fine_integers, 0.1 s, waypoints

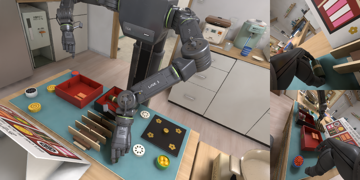R 351 -266 872, 0 0 -100, 60 80 0, 35, tips 13 7 104, 13 73 105, 5 37 62, -8 34 56, -18 33 50. L 637 238 750, 7 3 -100, -90 -44 -7, 35, tips 13 -6 104, 13 -71 105, 5 -37 59, -8 -34 53, -17 -33 48. Base. Camera 927 381 1281, -75 -31 -59, -48 86 17
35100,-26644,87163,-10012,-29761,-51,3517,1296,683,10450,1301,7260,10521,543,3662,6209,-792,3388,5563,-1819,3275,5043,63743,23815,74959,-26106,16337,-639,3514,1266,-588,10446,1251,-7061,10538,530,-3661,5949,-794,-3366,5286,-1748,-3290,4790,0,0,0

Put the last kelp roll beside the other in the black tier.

35099,-26653,87161,-9844,-29804,-79,3534,1302,667,10450,1305,7270,10521,545,3669,6147,-791,3393,5530,-1810,3274,5049,61805,22603,76732,-24895,18175,-680,2066,1266,-960,10447,1267,-6793,10536,528,-3656,5980,-800,-3370,5312,-1749,-3390,4707,-1,-22,-7
